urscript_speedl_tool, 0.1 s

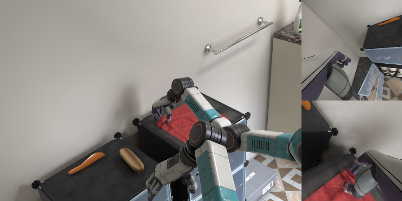R -57 1034 1450, -1 100 1, -89 -2 46, 31, tips 15 25 122, 21 71 123, 4 70 123, -13 71 119, -28 73 108. L -26 809 797, 0 100 0, 100 0 -6, 93, tips 15 10 122, 21 -103 119, 4 -105 123, -13 -106 119, -28 -102 98. Camera 1057, -6 54 84, 99 10 0

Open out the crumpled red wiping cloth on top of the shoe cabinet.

speedl(in_tool([-0.002, 0.002, 0.019, 0.00, 0.00, 0.00]), a=5) # right
rq_move(170) # right
set_thumb([0.000, 0.000, 0.000]) # right
set_index([0.000, 0.000, 0.000]) # right
set_middle([0.000, 0.000, 0.000]) # right
set_ring([0.000, 0.000, 0.000]) # right
set_little([0.000, 0.000, 0.000]) # right
speedl(in_tool([0.000, 0.000, 0.000, 0.00, 0.00, 0.00]), a=5) # left
rq_move(0) # left
set_thumb([0.000, 0.000, 0.000]) # left
set_index([0.000, 0.000, 0.000]) # left
set_middle([0.000, 0.000, 0.000]) # left
set_ring([0.000, 0.000, 0.000]) # left
set_little([0.000, 0.000, 0.000]) # left
